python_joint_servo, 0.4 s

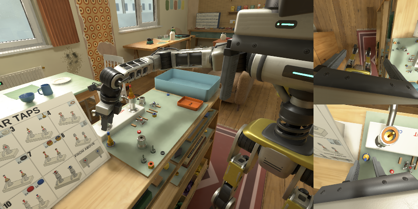R joints 68 70 -68 87 -113 85 69, 483 -483 125, 17 -23 -96, -79 -61 1, 38. L joints 132 10 -101 78 -50 96 -114, 404 -1 390, 0 0 -100, 0 -100 0, 110. Torso joints 467. Base. Camera 649 60 513, -53 -68 -50, -78 63 -4
right.servo_j([1.186, 1.213, -1.180, 1.515, -1.974, 1.489, 1.196])
right.gripper.move(0.038)
left.servo_j([2.297, 0.171, -1.763, 1.357, -0.865, 1.677, -1.986])
left.gripper.move(0.110)
torso.move(0.467)
base.move(0.000, 0.000, 0.000)

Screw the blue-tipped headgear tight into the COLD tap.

right.servo_j([1.158, 1.208, -1.190, 1.513, -1.989, 1.434, 1.169])
